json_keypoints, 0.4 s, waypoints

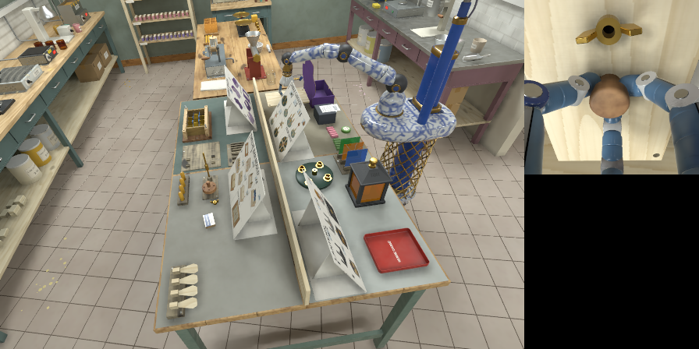R 628 -291 103, 2 -6 -100, 50 87 -5, 15, tips 0 -19 145, 13 8 145, -10 7 145. Base. Camera 961 1433 1095, -6 -72 -70, -99 13 -6
{"arm": {"points": [625.5, -282.9, 223.2, 619.1, -305.8, 104.2, 636.6, -275.3, 102.6], "thumb": [0.0, -19.2, 144.8], "index": [12.7, 8.3, 144.8], "middle": [-10.3, 6.8, 144.7]}, "base": [0.0, 0.0, 0.000]}

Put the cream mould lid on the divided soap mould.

{"arm": {"points": [610.6, -275.8, 384.3, 614.9, -295.0, 265.5, 624.8, -277.4, 264.8], "thumb": [0.0, 2.4, 133.1], "index": [-12.9, -8.3, 125.1], "middle": [15.0, -7.1, 125.7]}, "base": [0.2, 0.0, 0.000]}
